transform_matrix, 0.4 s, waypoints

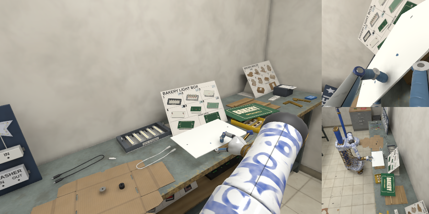R 507 -500 105, 100 -1 2, 2 1 -100, 76, tips 0 20 117, 48 35 146, -47 35 147. Base. Camera -43 106 594, 82 -44 -36, -51 -86 -10
matrix: -0.009 0.024 1.000 0.507 -1.000 0.013 -0.010 -0.500 -0.013 -1.000 0.023 0.105; gripper: 0.076; thumb: 0.000 0.020 0.117; index: 0.048 0.035 0.146; middle: -0.047 0.035 0.147
base: 0.000 0.000 0.000

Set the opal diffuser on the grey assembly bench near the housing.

matrix: -0.009 0.029 1.000 0.507 -1.000 0.013 -0.009 -0.499 -0.013 -1.000 0.028 0.105; gripper: 0.060; thumb: 0.000 0.036 0.076; index: 0.038 0.003 0.144; middle: -0.037 0.004 0.145
base: -0.004 0.041 0.000
